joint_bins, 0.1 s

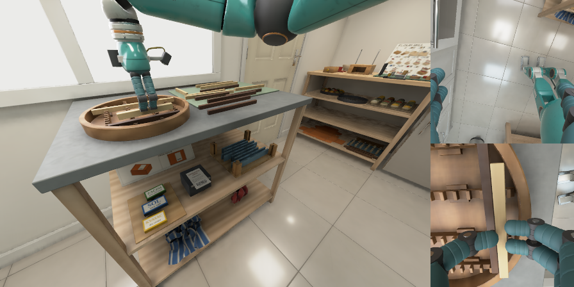R joints 73 43 -47 75 -109 100 51, 564 -204 67, 3 0 -100, -98 19 -3, 6, tips 0 -13 129, 12 11 131, -12 10 131. L joints 61 101 -18 110 -64 114 -52, 321 403 312, 0 -1 -100, 0 -100 1, 126, tips 0 75 145, 12 -74 147, -12 -74 147. Torso joints 480. Base. Head -46 33. Camera 171 -64 195, 59 -61 -54, -72 -70 0

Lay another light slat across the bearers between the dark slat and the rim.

125 129 128 132 125 124 130 0 128 128 128 128 128 128 128 128 128 128 128 128 128 128 128 127 255 128 128 128 128 128 128 128 128 128 128 128 128 128 128 128
